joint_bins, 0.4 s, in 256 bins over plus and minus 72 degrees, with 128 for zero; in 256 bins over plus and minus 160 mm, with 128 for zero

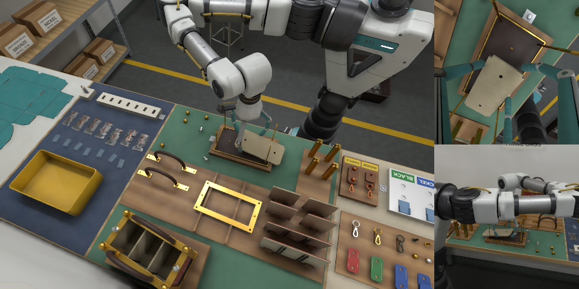R joints 104 73 -97 134 -89 88 53, 347 -237 45, 0 1 -100, -99 -14 0, 87, tips 0 -54 199, 33 20 199, -47 31 199. Torso joints 253. Base. Camera 773 -84 740, -44 -28 -86, -49 87 -4

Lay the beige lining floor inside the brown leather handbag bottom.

127 128 128 128 128 128 128 105 128 128 128 128 128 128 128 127 129 128 128 128 128
